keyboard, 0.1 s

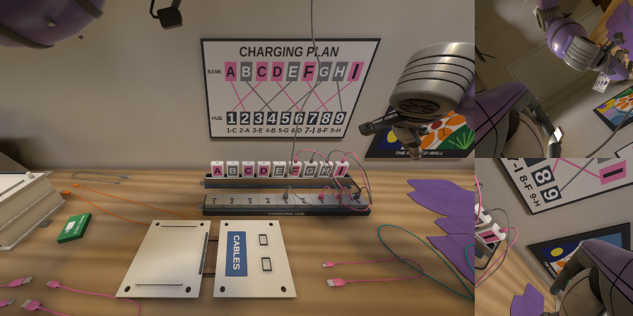R 390 190 333, 60 80 -8, 27 -11 96, 14, tips 15 26 124, 15 67 125, 6 43 74, -10 40 66. L 96 -88 337, 62 5 79, -79 0 62, 4, tips 17 -33 107, 18 -59 108, 6 -45 63, -10 -43 57. Base. Head 0 33. Camera 442, 0 54 84, 100 0 0

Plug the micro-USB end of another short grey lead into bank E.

L> x4
